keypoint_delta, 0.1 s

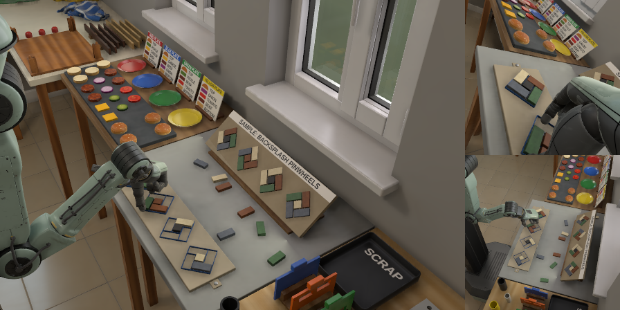R -232 890 990, -4 100 1, 22 0 98, 34, tips 20 20 149, 19 92 150, 8 53 89, -13 49 80. Base. Camera 930, 1 60 80, 100 -1 0

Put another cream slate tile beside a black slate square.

R500486520499501492509500510t500492500i500508500m500500499r500500499 B500500500
